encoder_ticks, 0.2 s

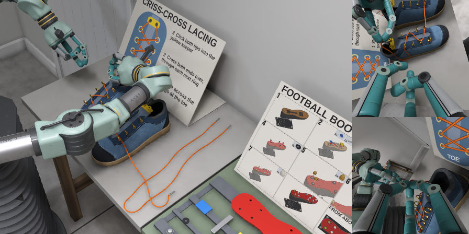R joints 89 1 -88 39 -51 94 -113, 551 158 162, -41 85 -34, 14 -31 -94, 0, tips 0 -8 147, 5 4 145, -7 3 144. L joints 101 69 -83 132 -111 76 -91, 448 212 153, 45 -43 -78, -72 -69 -3, 22, tips 0 -28 102, 12 -7 146, -12 -7 146. Torso joints 204. Base. Camera 461 -954 1000, 18 69 -70, 97 -26 0
3061,2055,1051,2487,1466,3119,757,0,0,-8,147,5,4,145,-7,3,144,3200,2832,1105,3555,784,2909,1012,22,0,-28,102,12,-7,146,-12,-7,146,204,0,0,2048

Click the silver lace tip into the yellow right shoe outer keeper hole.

3060,2055,1051,2489,1466,3117,758,3,0,-6,145,-11,-2,134,11,2,134,3200,2832,1105,3555,784,2909,1012,22,0,-28,103,12,-7,146,-13,-7,146,204,0,0,2048
